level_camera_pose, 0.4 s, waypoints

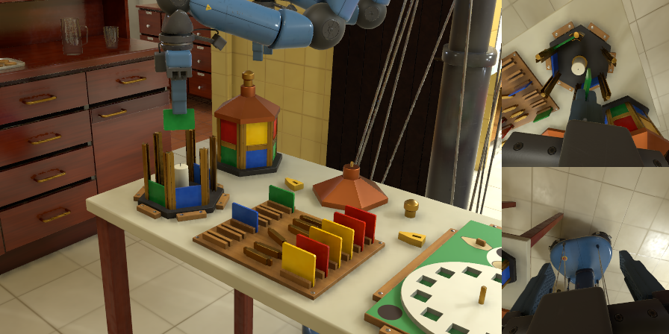R 40 321 1688, 0 100 0, 31 0 95, 94. L -145 330 1134, 0 100 -1, -19 0 98, 3. Base. Camera 526, 0 38 93, 100 -1 0
R510580672500600500531500595094 L464583533500600499481500598003 B500500500

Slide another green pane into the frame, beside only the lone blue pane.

L459584544500600500469500595000
